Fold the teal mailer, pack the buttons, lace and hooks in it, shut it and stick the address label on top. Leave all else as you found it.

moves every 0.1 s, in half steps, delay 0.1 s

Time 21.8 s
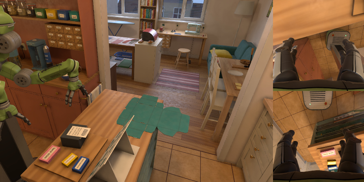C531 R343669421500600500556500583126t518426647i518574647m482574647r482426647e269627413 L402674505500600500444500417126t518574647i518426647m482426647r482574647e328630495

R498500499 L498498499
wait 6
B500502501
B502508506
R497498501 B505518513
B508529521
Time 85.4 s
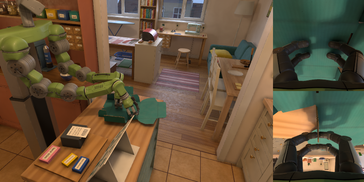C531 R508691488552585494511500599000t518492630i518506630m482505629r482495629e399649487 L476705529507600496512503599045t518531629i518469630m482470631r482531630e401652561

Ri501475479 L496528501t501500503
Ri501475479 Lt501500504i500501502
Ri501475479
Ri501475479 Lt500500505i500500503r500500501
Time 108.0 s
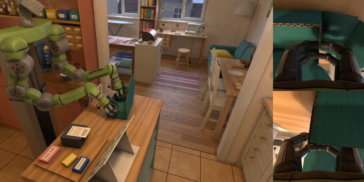C531 R475691492576562479517512598006t518488628i518510628m482505625r482494626e355670487 L482694547539592493516500599000t518508630i518494630m482495629r482505629e387661571

R500526494519498500500 L501482498t500501500i500500499m500501500r500499500
L501470498i500499500m500499500r500501500
R501526498501500503500 L501442504t500502499i500498499m500499499r500501499
L502418515497500501500t500502499i500498499m500498499r500502499
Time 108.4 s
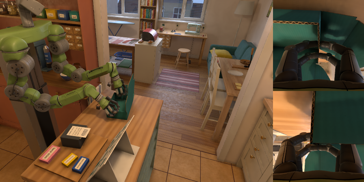C531 R475691492577563487516500599005t518488628i518509629m482506625r482495626e354670485 L481689547539592494516500599001t518510631i518493630m482493630r482507630e388659571

L509426547486500506500t500505500i500494500m500494500r500505500
L513452579474500509500t500510501i500488501m500488501r500511501
L520478598470500510500t500514501i500484501m500483501r500516501
L524496604472500510500t500517502i500482501m500482501r500519501
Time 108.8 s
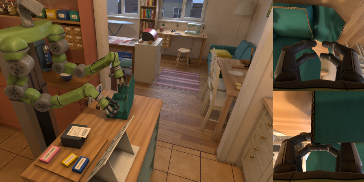C531 R475691492577563488516500599005t518488628i518509629m482506626r482495626e354670485 L483675559535592482516513598016t518517631i518485630m482486630r482514630e392652575

L529510603476500509500t500511501i500487500m500487500
L528518592481500509500m500492500
L518514556
L507506517
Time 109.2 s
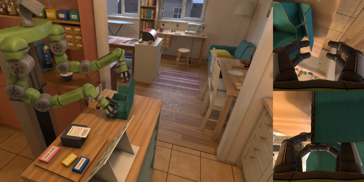C531 R475691492577563487516500599005t518488628i518509629m482506626r482495626e354670485 L488677580529589466515531594044t518531632i518470631m482471631r482530631e398648587

Lt500500499
L502500494500500500500
hold
Le500510500
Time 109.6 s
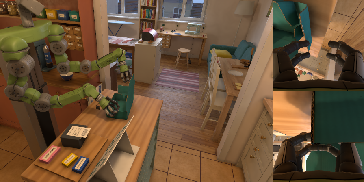C531 R475691492577563487516500599005t518488628i518509629m482506626r482495626e354670485 L488677580529589466515531594045t518531631i518470630m482470631r482530631e399647588

hold
hold
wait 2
L503502497
L506504495
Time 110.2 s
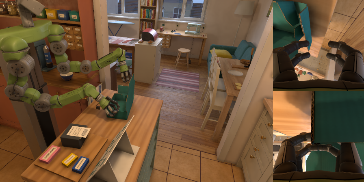C531 R475691492577563487516500599005t518488628i518509629m482506626r482495626e354670485 L488677580529589466515531594045t518531631i518470630m482470631r482530631e399648588

hold
hold
hold
L501520503490498499500
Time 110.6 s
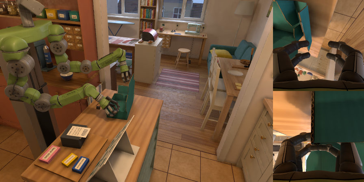C531 R475691492577563487516500599005t518488628i518509629m482506626r482495626e354670485 L489677580529589466515531594045t518531631i518470630m482470631r482530631e400648588

L501540509480498498500
L502548513473498498500
L503546511474498496500
L501550503476496497500
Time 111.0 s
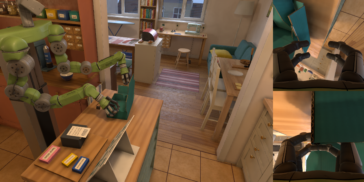C531 R475691492577563487516500599005t518488628i518509629m482506626r482495626e354670485 L489685582531583453514545588045t518531631i518470630m482470631r482530631e398652591

L499550491476496497500
L496538459477496499500
L490522430480498502500
L489508427485500502500
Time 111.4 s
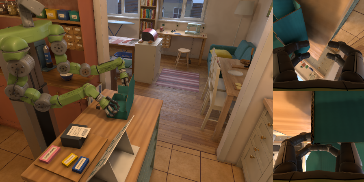C531 R475691492577563487516500599005t518488628i518509629m482506626r482495626e354670485 L488694576533573440512560579045t518531631i518470630m482470631r482530631e395657592

L492500439487500502500
L493498448491500501500
L495496455
L493494460i500498502
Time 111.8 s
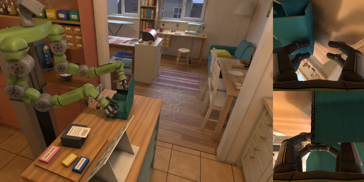C531 R475691492577563487516500599005t518488628i518509629m482506626r482495626e354670485 L486692565533568434512566574043t518531631i518472628m482470631r482530631e392660589

L493490462i500496504
L494486465503498497500i500496505
L495482469506496494500
L495480467512492489500
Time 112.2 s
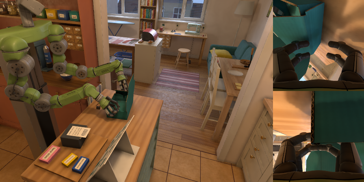C531 R475691492577563487516500599005t518488628i518509629m482506626r482495626e354670485 L485689558534568435512565575045t518531631i518470630m482470631r482530631e390660586

L496482465515492486500i500498502
L495490463520492483500
L495496463524490482500
L494502465527490479500
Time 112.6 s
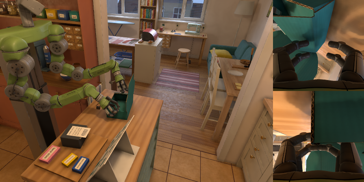C531 R475691492577563487516500599005t518488628i518509629m482506626r482495626e354670485 L484685551545571446514554583046t518531631i518469632m482470631r482530631e383662582

L495508467527492479500i500499500
L498512474524494482500
L500512481519496485500
L500510485516496488500
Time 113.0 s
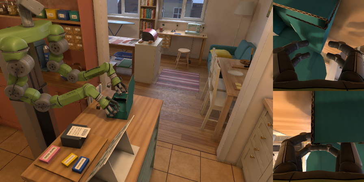C531 R475691492577563487516500599005t518488628i518509629m482506626r482495626e354670485 L483686546558572462515536592046t518531631i518468632m482470631r482530631e375665578

L500510487518496489500i500500499
L499510491518498489500
L500510494516498488500
L501508496516498488500i500501500
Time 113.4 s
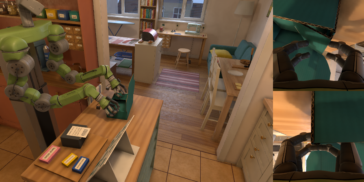C531 R475691492577563487516500599005t518488628i518509629m482506626r482495626e354670485 L483688544565571473516522596046t518531631i518468631m482470631r482530631e371667577

L499508496518498489500i500501500
L502506494519498487500
L502506494517500486500i500501500
L501506496516500488500
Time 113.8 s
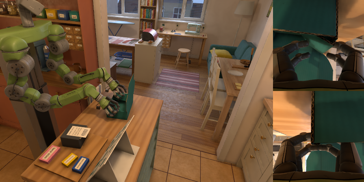C531 R475691492577563487516500599005t518488628i518509629m482506626r482495626e354670485 L482689543572568483516508598046t518531631i518469630m482470631r482530631e368669576

L501506496518500489500
L501510496526500491500
L501510496531500493500
L503506497520498496500
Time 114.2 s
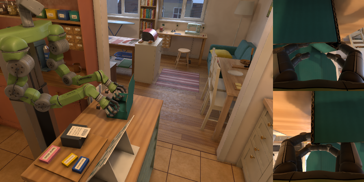C531 R475691492577563487516500599005t518488628i518509629m482506626r482495626e354670486 L482690543576564493516491598045t518531631i518469630m482470631r482530631e366671576

L503504497507498498500m500501500r500499500
Lt500498500i500504500m500505499r500495499
Lt500497499i500507498m500507498r500493498
Lt500496499i500507498m500507498r500493498
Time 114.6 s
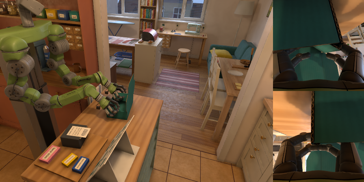C531 R475691492577563487516500599005t518488628i518509629m482506626r482495626e354670486 L482690543577563498515485598044t518531631i518470630m482472630r482528630e366671575

Lt500495498i500507498m500506498r500494498
Li500504500m500503500r500497500
L502504501t500497499i500501501m500500501r500500501
Lm500498501r500502501
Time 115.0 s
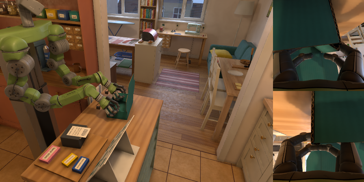C531 R475691492577563487516500599005t518488628i518509629m482506626r482495626e354670485 L482690543577563497515485598037t518528630i518475629m482478628r482522628e366671575

Lt500499500i500499501
Lm500498501r500503501
Lt501500500m500498501
Rt500512493i500483488m500486492r500513492 L505502497t500497499i500504499m500504499r500497499
Rt500515491i500479484m500482489r500517488 L508502494t500491496i500513495m500513494r500487495
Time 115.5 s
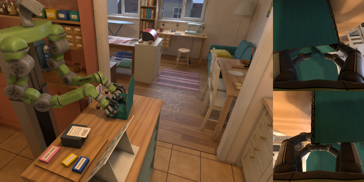C531 R475691492577563487516500599005t518488628i518509629m482506626r482495626e354670485 L482690543578563497516485598037t518528630i518475630m482476630r482524629e366671575

Rt500517490i500476483m500480488r500519487 L509502492t500490496i500514494m500514493
Lt500487496i500515494m500513494r500487495
L504500495t500486496i500510497m500509497r500491497
L504500493497500501500t500485495i500508499m500507499r500493498
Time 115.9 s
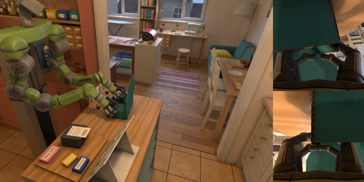C531 R475691492577563487516500599005t518488629i518509629m482506626r482495626e354670486 L483690544577563498515485598024t518525629i518485626m482489624r482512625e367671575

L503500490496500501500t500484494i500508500m500506500r500493499
L503500490494500500500t500484493i500508499m500506499r500494499
L501500490494500500500r500494498
L501500490496500501500t500484491i500508496m500506497r500493496
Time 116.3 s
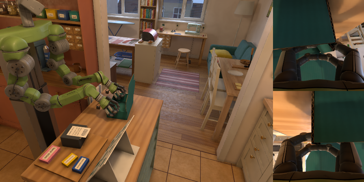C531 R475691492577563487516500599005t518488629i518509629m482505626r482495626e354670485 L483690544577564496516487598015t518521630i518490627m482494624r482506625e367671575

L503502490496500501500i500509495m500507496
L503502490494498500500m500508496r500492495
L503500490494498500500t501484490i500510494m500508495
L502500492494500500500t501483490i500511494m500509495r500491494
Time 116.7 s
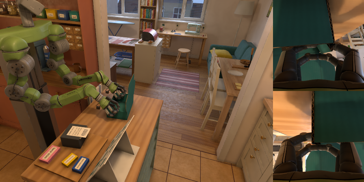C531 R475691492577563487516500599005t518488629i518509629m482505626r482495626e354670485 L483690544577564494516489598014t517520630i518490627m482494625r482506625e367671575

L503500497493500502500m500509494r500490493
L503500499493500502500t500483490i500512493m500510494r500489493
L504500501494500500500i500513492m500511493
L504498501494498500500t501479488i500520489m500517491r500483490
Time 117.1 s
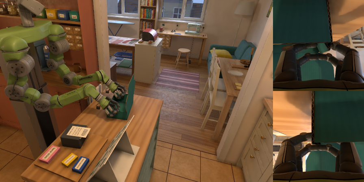C531 R475691492577563487516500599005t518488629i518509629m482505626r482495626e354670485 L483690545576564491516495599012t518518630i518489628m482494625r482506625e367671576

L505498504494498500500i500522488m500517490r500482489
L505500506494500500500t500479487i500523487m500518489
L505502506
L505502506
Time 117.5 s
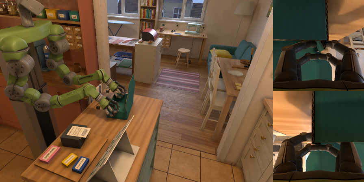C531 R475691492577563487516500599005t518488629i518509629m482505626r482495627e354670485 L484689546576564488516500599010t520514630i518488629m482495626r482506627e366671576

L505502506i500525484m500518487r500481486
hold
L503502503502500501500
hold
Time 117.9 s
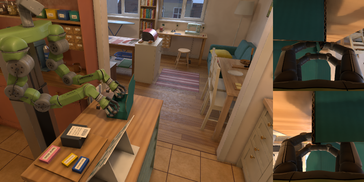C531 R475691492577563488516500599005t518489629i518509629m482505626r482495627e354670485 L484689547576564487516501599009t517512630i518487630m482495627r482506627e366671576

hold
Rt500515491i500479485m500483490r500517489 L503508503t502486489i500523486m500515489r500484489
Rt500513493i500481487m500485492r500515491 L503516503t502487491i500520489m500513492r500486491
Rt500512493i500483488m500486493r500513492 L503526503t501489492i500519490m500512493r500488492
Rt501512494i500484489m500487494r500512493 L503534503i500517491m500510493r500489493
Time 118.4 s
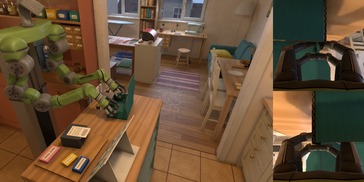C531 R475691492577563488516500599005t518488629i518509629m482505626r482495627e354670485 L484689547576564487516501599009t519512630i518487629m482495627r482506627e366671577

Rt501511494i500485490m500488494 L503542505504500501500t499490493i500517490m500510494
Rt500511495m500489495r500511494 L503548503508500502500t500491495i500516492m500509495r500490494
Rt500510495i500486491 L501550503510500501500t500492496r500491494
Rm500490495r500510494 L501554503512500502500i500515493m500508495r500491495
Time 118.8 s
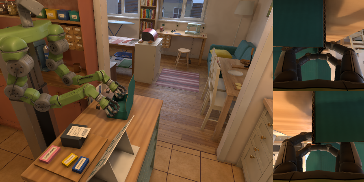C531 R475691492577563488516500599005t519489629i518509630m482505626r482495627e354670485 L484690547577563489516499599006t518511628i518489628m482495626r482506627e366671577

Rr500510495 L501554503513500504500i500513494m500508496
L499554502515500505500
Rm500490496 L499552502513500504500t500493497r500492496
L499550502511500504500
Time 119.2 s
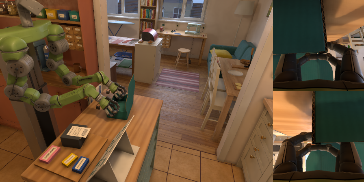C531 R475691492577563488516500599005t519489629i518509630m482505626r482495627e354670486 L484691547578562494516490598005t518512628i518490628m482494626r482506626e366672576

hold
hold
L501548504505500506500
hold
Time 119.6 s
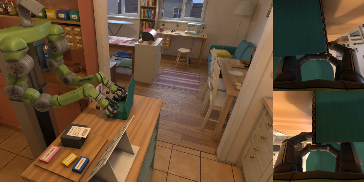C531 R475691492577562487516500599005t519489629i518509630m482505626r482495627e354670486 L484691546578562495515488598006t518512628i518490628m482495626r482506626e366672576

hold
R506504500500500500500 L506504500500500500500
hold
hold
